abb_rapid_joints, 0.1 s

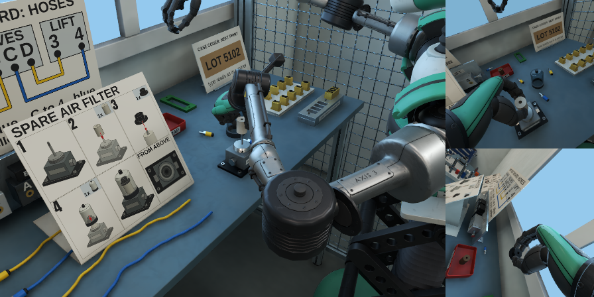R joints 105 26 -72 50 102 -53 -33, 739 -101 302, 37 21 -90, 57 72 40, 15, tips 15 31 123, 24 61 125, 6 62 125, -10 43 56, -22 42 51. L joints 86 57 -74 121 75 -56 52, 472 53 128, -13 -37 -92, -93 37 -2, 20, tips 15 -29 124, 23 -63 125, 6 -64 125, -10 -42 56, -22 -42 51. Torso joints 229. Base. Camera 159 839 627, 35 -75 -56, -91 -42 -1
T_ROB_R: MoveAbsJ [105.3,25.8,-71.6,50.0,102.4,-52.8,-33.2], vmax, fine, tool0;
T_ROB_R: g_MoveTo 15.2;
T_ROB_R: Set_thumb [15.2,31.4,123.5];
T_ROB_R: Set_index [23.5,61.0,124.8];
T_ROB_R: Set_middle [6.0,62.2,124.9];
T_ROB_R: Set_ring [-10.0,42.8,55.6];
T_ROB_R: Set_little [-21.9,42.1,50.6];
T_ROB_L: MoveAbsJ [86.0,57.2,-73.9,121.1,75.5,-56.4,51.6], vmax, fine, tool0;
T_ROB_L: g_MoveTo 19.6;
T_ROB_L: Set_thumb [15.3,-29.1,124.3];
T_ROB_L: Set_index [23.2,-63.0,125.4];
T_ROB_L: Set_middle [6.3,-64.4,124.9];
T_ROB_L: Set_ring [-10.5,-42.5,56.1];
T_ROB_L: Set_little [-22.0,-42.0,50.6];
Set_torso [228.5];
Set_base [0.0,0.0,0.0];

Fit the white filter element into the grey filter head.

T_ROB_R: g_MoveTo 0.2;
T_ROB_R: Set_thumb [15.5,43.4,119.6];
T_ROB_R: Set_index [22.8,55.4,123.1];
T_ROB_R: Set_middle [6.0,54.8,122.2];
T_ROB_R: Set_ring [-10.1,42.7,55.7];
T_ROB_R: Set_little [-21.6,42.1,50.6];
T_ROB_L: MoveAbsJ [85.4,57.3,-74.2,121.1,74.8,-55.8,51.6], vmax, fine, tool0;
T_ROB_L: g_MoveTo 4.6;
T_ROB_L: Set_thumb [16.9,-43.1,120.4];
T_ROB_L: Set_index [22.9,-55.3,123.4];
T_ROB_L: Set_middle [6.1,-57.6,122.1];
T_ROB_L: Set_ring [-10.7,-42.6,56.0];
T_ROB_L: Set_little [-21.6,-42.0,50.4];
